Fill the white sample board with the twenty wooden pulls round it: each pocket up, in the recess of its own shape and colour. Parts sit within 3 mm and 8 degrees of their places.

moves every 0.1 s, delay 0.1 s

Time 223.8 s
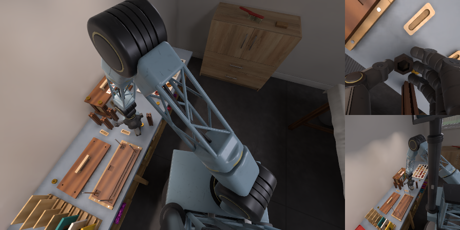C561 R440722350500600500455500590034t500473676i530523677m500530679r470523677e480548320

R486491572500473500500
R491491573500472500500
R497492574500471501500
R503493573500472501500
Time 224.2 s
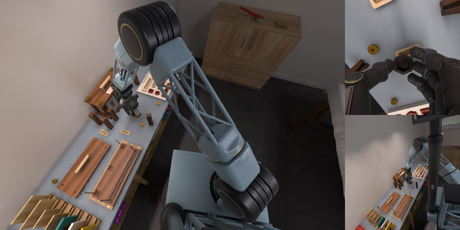C561 R434718378501600499426501567034t500472676i530522677m500529679r470523677e488556336

R511494571501476501500
R517495569501481501500
R525497567501489501500
R533500565
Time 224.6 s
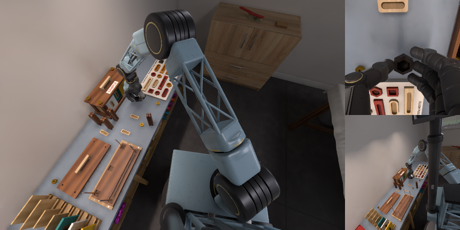C561 R437716407500600500408501538034t500472676i530522677m500529679r470523677e499567352

R540502561
R545503557500500500500
R550504553
R554505550501500500500
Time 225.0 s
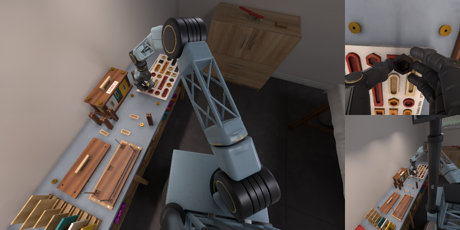C561 R451716432500600499406500535034t500472676i530522677m500529679r470523677e510576363

R558506545
R561507541
R563507537
R562507532
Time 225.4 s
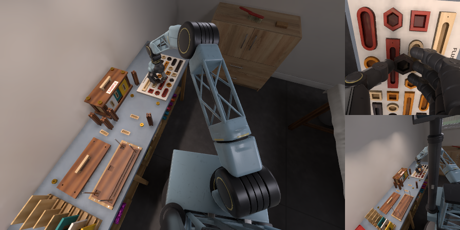C561 R474719451500600499406500534034t500472676i530522677m500529679r470523677e523583370

R553506523
R541507515
R523510508
R510513503
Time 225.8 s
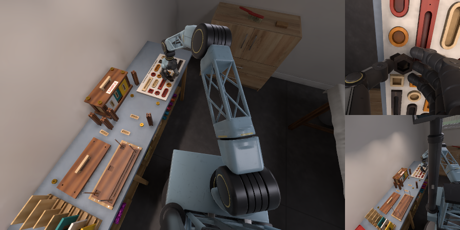C561 R495722462500600500406500535034t500472676i530522677m500529679r470523677e535588375

R501509500
R500503499
hold
hold
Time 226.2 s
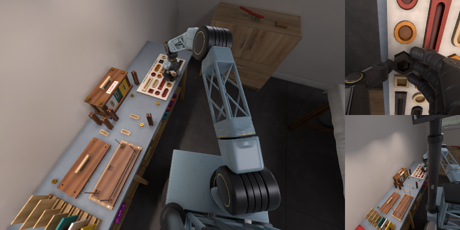C561 R498725463500600500406500534034t500472676i530522677m500529679r470523677e536590376

R500500500
hold
R500500500
R500502500500501500500
R499505500500502500500
R499506500
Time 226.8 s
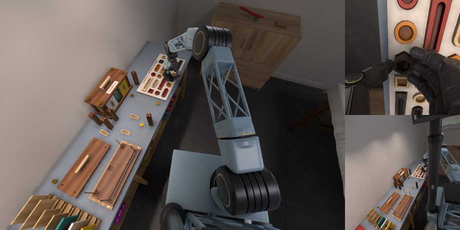C561 R497725463500600500406500535034t500472676i530522677m500529679r470523677e536590376

R499505500
R500503500
hold
hold
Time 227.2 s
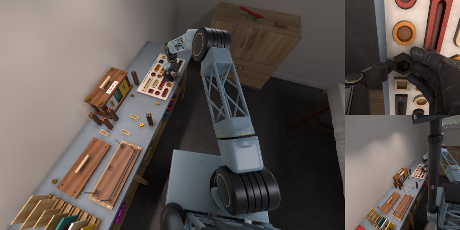C561 R497728463500600500407500536034t500472676i530522677m500529679r470523677e535592376

hold
Rt500503499m500495499
R501499500499500500500t500501500m500499500
Rt500499500i500501500m500501500r500501500
R500500500500500500500t500499500
Rt500498500i500502500m500501500r500502500
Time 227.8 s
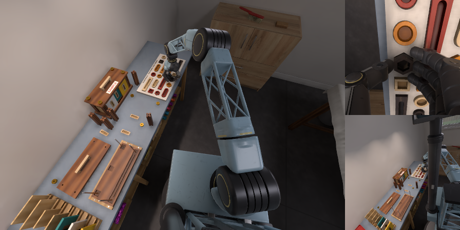C561 R497727463500600499407500536035t500472676i530522677m500530679r470523677e536592376

R500499500i500502500m500501500r500502500
Rt500495500i500506500m500505500r500506500
Rt500495500i500508500m500505499r500508500
Rm500503500
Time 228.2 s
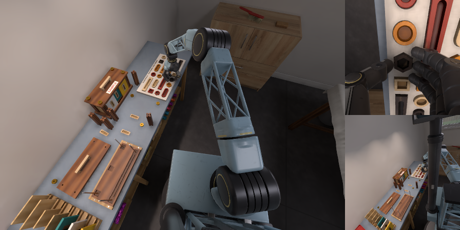C561 R497727463500600500407500536039t500470676i530525677m500532679r470525678e535592376

Rm500500499
Ri500502501m500499500
R500493499t500497500i500504501m500502500r500504501
R500481499t500493500i500507501m500506500r500507501
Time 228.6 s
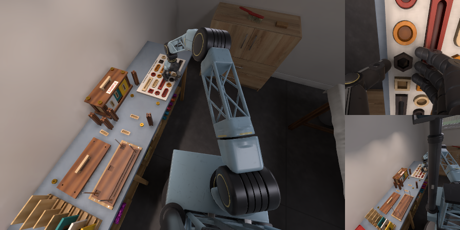C561 R497727463500600500407500536045t500465676i530532678m500534678r470532678e535592376

R494468495t500490500i500510500m500509500r500510500
R485462487t500488500i500511500m500511500r500511500
R473459476t500488500i500512500m500512500r500512500
R462458466t500490500i500510500r500510500
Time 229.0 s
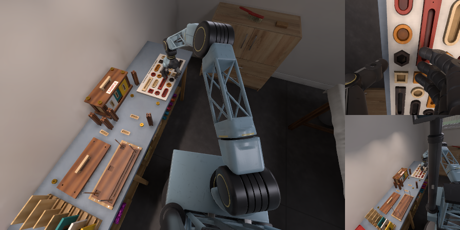C561 R495717460500600500407500536061t500457676i530541678m500542678r470541678e535583373

R456460460
R455466459
R461474463r500501500
R469482471
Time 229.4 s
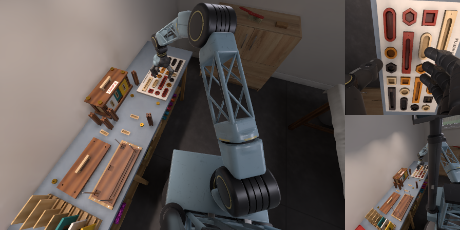C561 R479701446500600500407500536078t500448676i530550678m500550678r470550678e528566364

R480490482
R491496492
R498499498500500500500
hold
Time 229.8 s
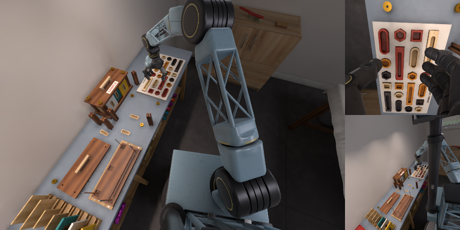C561 R470696437500600500407500536079t500448676i530550678m500550678r470550678e524560359

R500500500
hold
hold
hold
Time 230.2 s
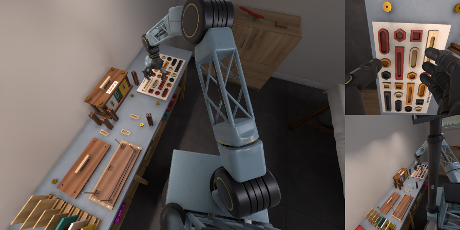C561 R470696437500600500407500536079t500448676i530550678m500550678r470550678e523560359

R500500501
hold
hold
hold
hold
